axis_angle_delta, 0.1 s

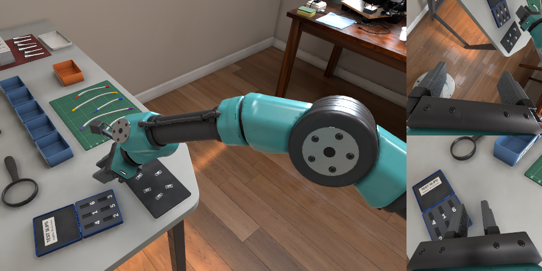R 893 23 67, 55 55 -63, 71 -71 0, 27. L 488 203 251, 54 -15 -83, 36 -85 39, 94. Camera 397 194 643, 49 -53 -69, -72 -69 2

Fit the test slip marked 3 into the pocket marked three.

right position: -1.3 -0.8 0.8; rotation: 0.01 0.00 1.00 9.0
